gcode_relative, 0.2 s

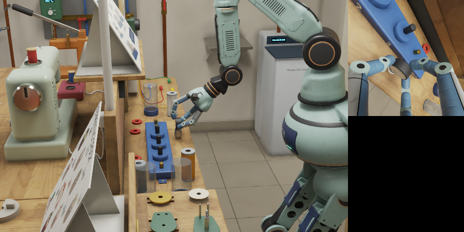R 443 -106 41, 74 -3 -67, 27 -90 35, 34, tips 0 -31 146, 13 8 142, -25 14 146. Base. Camera 603 1614 747, -8 -92 -37, -100 9 -2

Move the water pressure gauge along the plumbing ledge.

G91 G1 X0.7 Y-0.4 Z-4.2 A0.0 B0.0 C0.0 S18.7
